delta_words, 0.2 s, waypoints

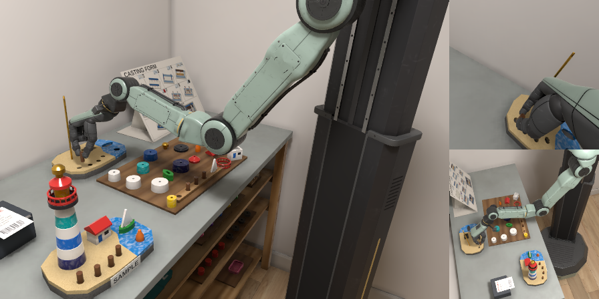R -424 541 1062, -13 98 -16, -90 -5 43, 0, tips 19 42 148, 22 68 150, 8 54 76, -14 51 67. Base. Camera 634, 3 43 90, 100 -6 0

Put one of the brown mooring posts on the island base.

R left 13 down 11 away 5 cw 2 open 1t502515495i502485495m500500500r500500500 B500500500
